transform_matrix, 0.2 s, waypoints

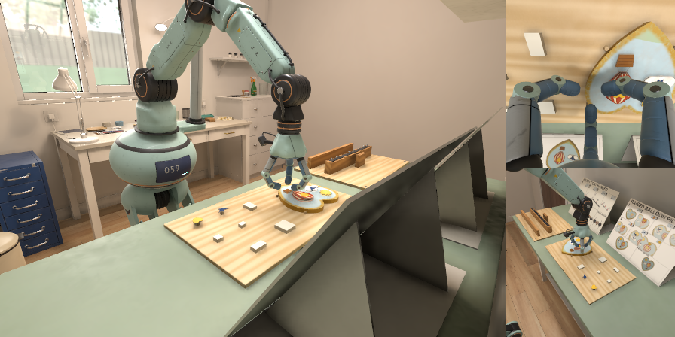R 547 55 61, 0 1 -100, 50 87 1, 32, tips 0 -24 133, 21 12 132, -21 12 132. Base. Camera 946 -482 335, -66 68 -32, 71 70 1
matrix: -0.868 0.496 -0.001 0.547 0.496 0.868 0.007 0.055 0.005 0.005 -1.000 0.061; gripper: 0.032; thumb: 0.000 -0.024 0.133; index: 0.021 0.012 0.132; middle: -0.021 0.012 0.132
base: 0.000 0.000 0.000

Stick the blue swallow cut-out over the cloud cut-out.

matrix: -0.868 0.496 -0.006 0.522 0.496 0.868 0.004 0.008 0.008 0.000 -1.000 0.059; gripper: 0.031; thumb: 0.000 -0.025 0.133; index: 0.021 0.011 0.132; middle: -0.020 0.012 0.132
